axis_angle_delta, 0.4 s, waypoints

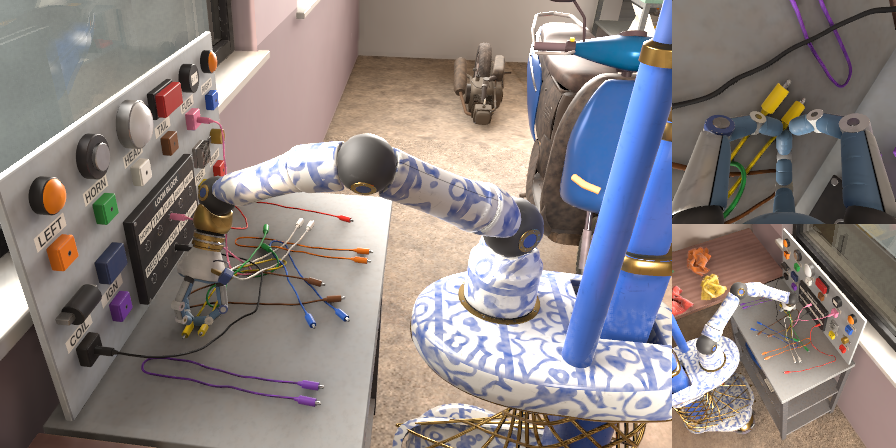R 648 156 6, 14 50 -85, 95 18 26, 7, tips 0 -11 131, 13 7 130, -7 4 132. Base. Camera 264 972 742, 11 -85 -51, -99 -13 1

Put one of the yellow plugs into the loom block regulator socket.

position: 0.0 0.0 2.0; rotation: 0.98 0.02 0.17 0.4; gripper: 0.0; thumb: 0.0 0.4 -0.2; index: -0.5 -0.3 -0.1; middle: 0.6 -0.4 -0.4
base: 0.0 0.0 0.0
